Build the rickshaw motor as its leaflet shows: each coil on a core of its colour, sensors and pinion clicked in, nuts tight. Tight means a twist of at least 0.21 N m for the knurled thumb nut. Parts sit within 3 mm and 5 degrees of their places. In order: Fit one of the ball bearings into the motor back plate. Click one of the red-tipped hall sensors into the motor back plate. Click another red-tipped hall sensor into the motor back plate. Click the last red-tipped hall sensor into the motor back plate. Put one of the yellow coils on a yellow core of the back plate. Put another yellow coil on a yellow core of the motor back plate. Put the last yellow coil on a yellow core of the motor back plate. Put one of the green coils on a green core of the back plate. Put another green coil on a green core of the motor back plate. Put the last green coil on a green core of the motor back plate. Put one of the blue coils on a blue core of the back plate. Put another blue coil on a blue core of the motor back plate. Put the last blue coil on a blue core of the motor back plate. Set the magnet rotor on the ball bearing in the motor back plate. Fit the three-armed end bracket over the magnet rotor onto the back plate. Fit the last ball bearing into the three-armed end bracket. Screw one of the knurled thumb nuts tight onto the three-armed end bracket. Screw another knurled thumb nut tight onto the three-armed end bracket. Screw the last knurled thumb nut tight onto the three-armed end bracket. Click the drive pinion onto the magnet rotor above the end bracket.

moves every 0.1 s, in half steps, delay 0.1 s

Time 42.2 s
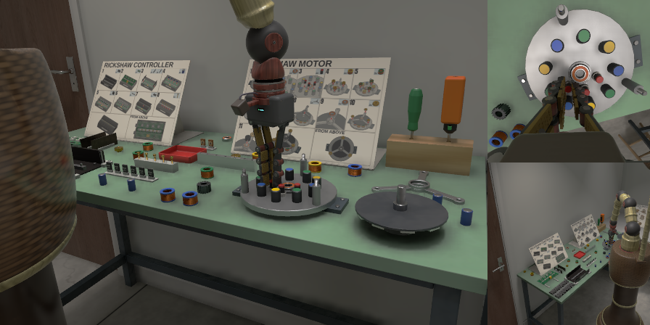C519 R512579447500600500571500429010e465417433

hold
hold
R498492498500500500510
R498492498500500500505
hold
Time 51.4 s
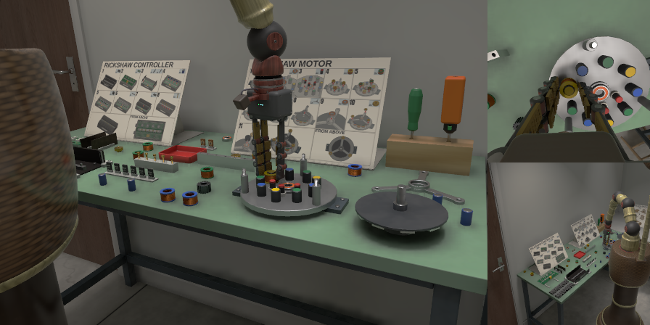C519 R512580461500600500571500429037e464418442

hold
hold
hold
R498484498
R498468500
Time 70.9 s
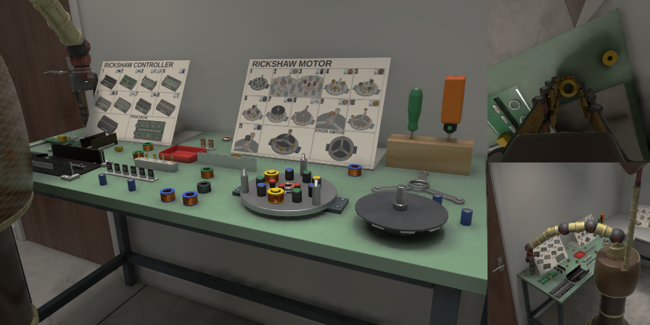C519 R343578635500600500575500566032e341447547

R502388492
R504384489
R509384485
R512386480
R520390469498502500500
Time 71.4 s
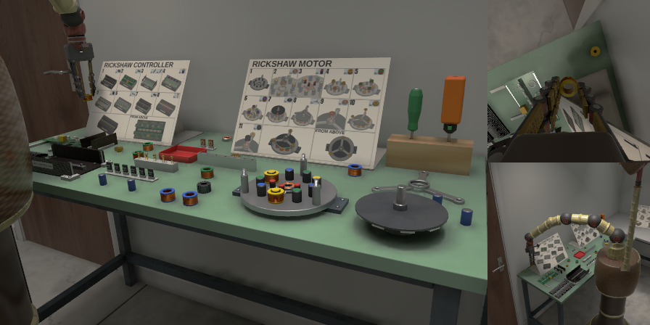C519 R344551633500600501575499566032e341427542

R529396457498506500500
R538412440498508500500
R547430426498510502500
R558462413498512502500
R565488409498514500500
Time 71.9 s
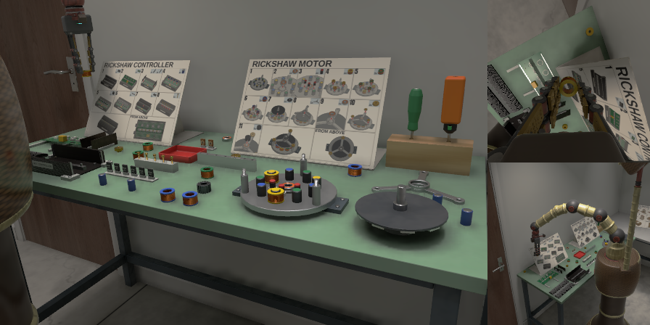C519 R356528616500600501580500560032e347399527

R567506409498512500500
R570508414498512500500
R574510414498512500500
R575510417498512500500
R579508420498512498500
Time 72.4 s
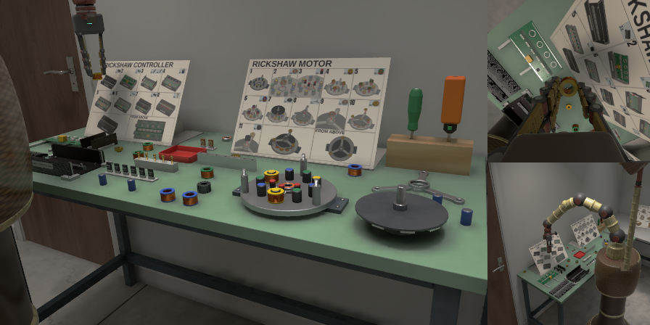C519 R373531594499600501586500551032e355391518

R581508420498512498500
R580508422498512500500
R580508424500512500500
R583506427500512498500
R584508425498512498500
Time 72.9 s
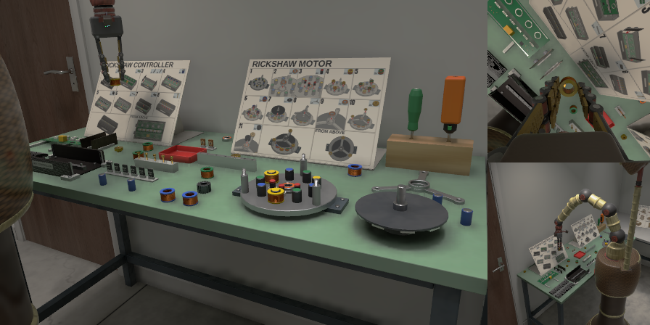C519 R397534572499600501592500540032e369386506

R583506427498512498500
R585506429498512498500
R585506429498512500500
R585506429498512500500
R587506429500512498500
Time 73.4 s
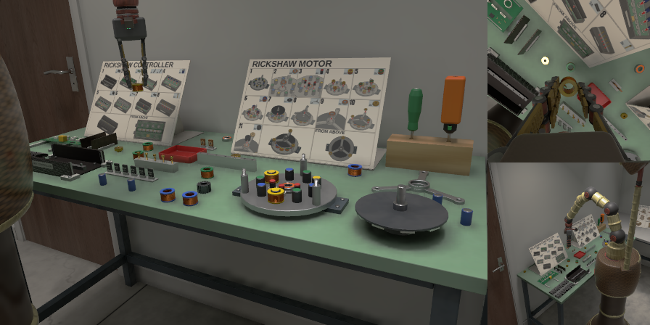C519 R418537554499600500595501530032e379385500

R587508429500512498500
R587506431498512498500
R587506431498512498500
R587508431498512498500
R587508429498512498500
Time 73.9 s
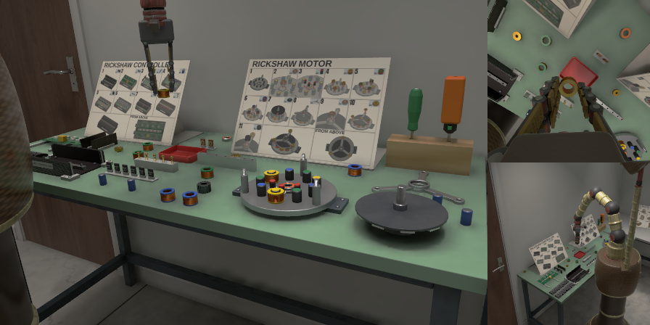C519 R444540533499600500598501518032e395388489

R587508429498512498500
R585510429500512498500
R583510427500512498500
R583510427498512498500
R583510427498512498500
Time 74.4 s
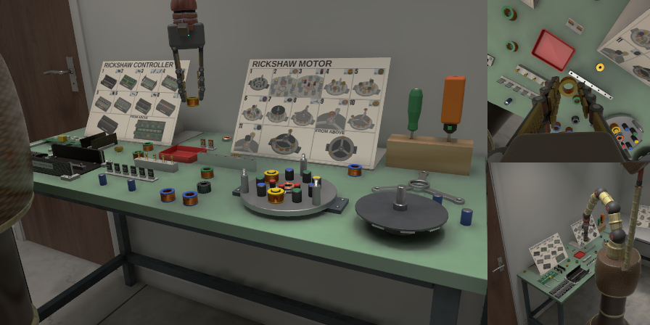C519 R465543516499600501600501508032e406392481

R582512426498512498500
R582514426500512498500
R582514426500512498500
R582514426498512498500
R580516424498514498500
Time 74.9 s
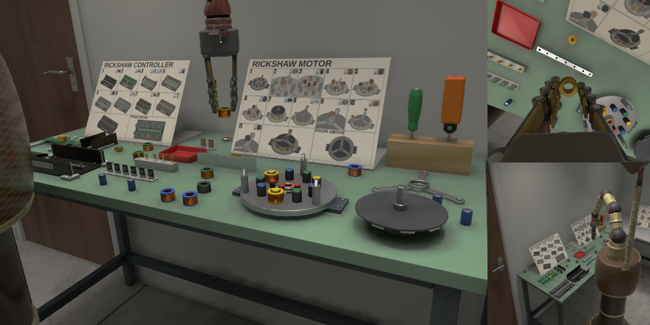C519 R487548496499600501600501497032e419400471

R576518423500512498500
R578518423500512498500
R576518423498512498500
R574522421498512498500
R574522421498512498500
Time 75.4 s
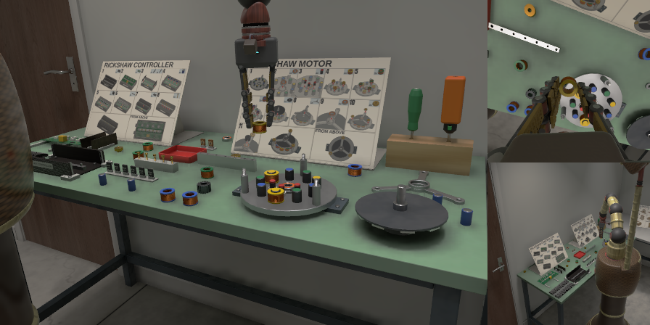C519 R511555473499600500599501484032e434415457

R576522421500512498500
R576522423500510498500
R574522423500506498500
R564520431
R551518445
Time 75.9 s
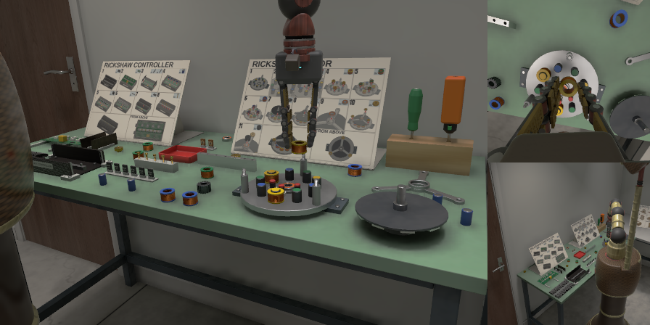C519 R529562454499600501597502477032e442430447

R531512465
R513508484
hold
R498498502498502498500
hold
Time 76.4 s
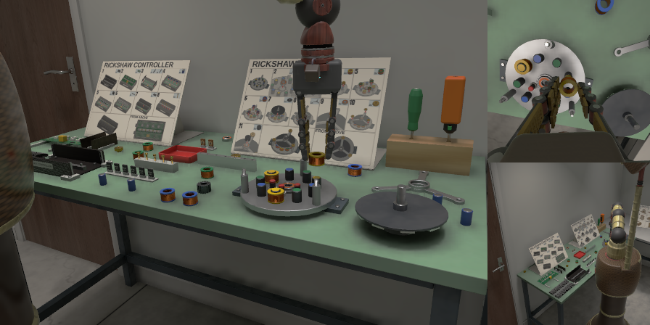C519 R535565447500600500597500476032e445439443

hold
hold
hold
R495496503
hold
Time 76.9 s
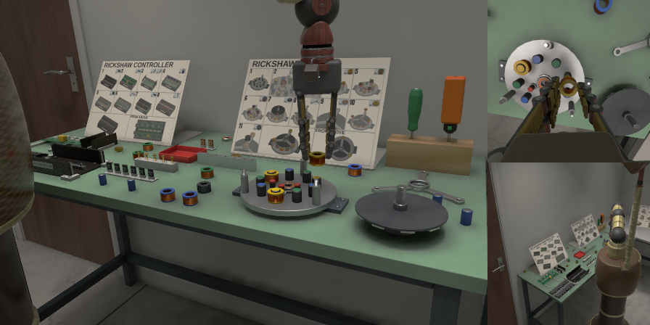C519 R536565447500600500597500476032e446439443

R495496503
hold
hold
hold
R498514500
R498532500
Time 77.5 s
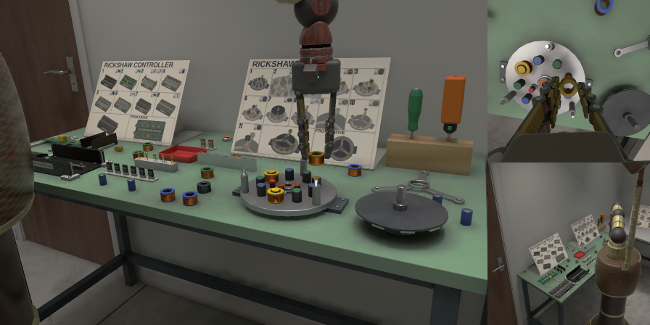C519 R535565448500600500597500476032e446440443

R496538499
R500530500
R498524500
R496522499
R498518500
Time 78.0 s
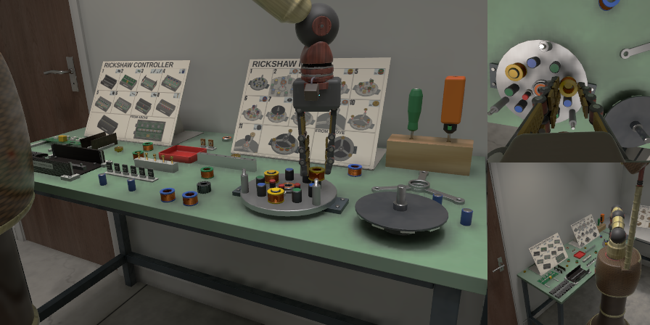C519 R535575448500600500597500476032e447448443

R498518502
R498514502
R498506500
hold
hold
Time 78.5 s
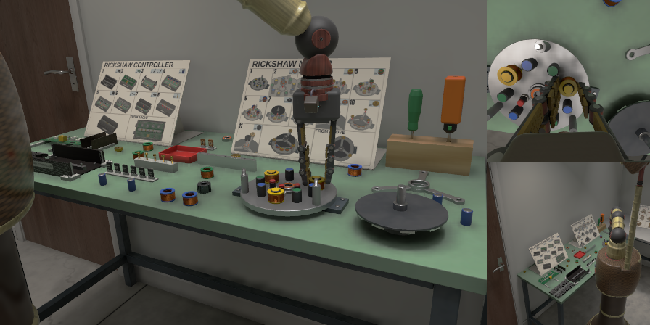C519 R535579448500600500597500476032e447451443

R496498499500498500510
R496498499500498500505
R496498499500500500500
hold
hold
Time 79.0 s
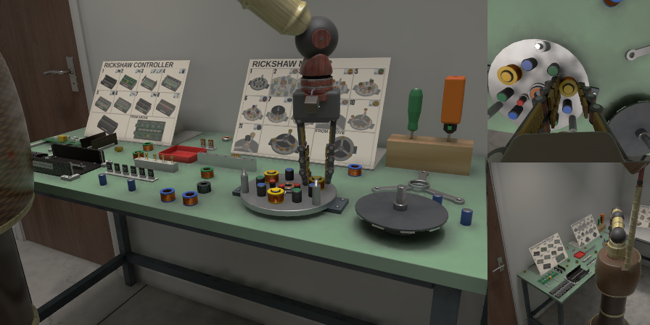C519 R535580448500600500597500477034e447451443

hold
hold
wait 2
R498482502
R498468502
R498458500
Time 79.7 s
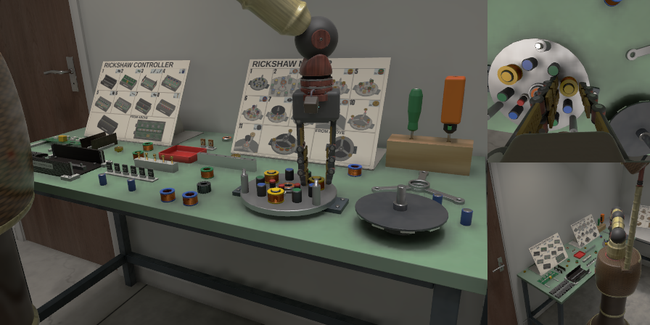C519 R535578448500600500597500477037e447448443

R491460502500500500506
R475468513
R458476527
R435480542
R418476553
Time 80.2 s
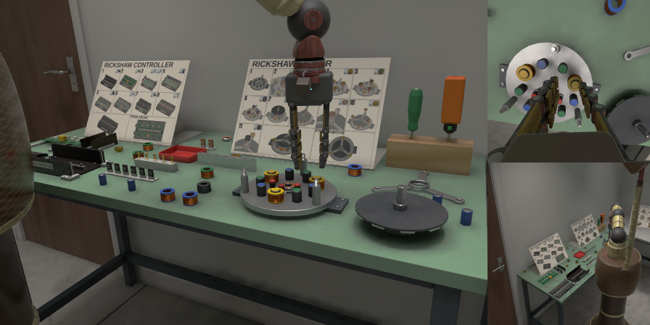C519 R531571451500600500597500477037e445439445

R409478558
R409484558
R409498558
R410508556
R408518554502502502500
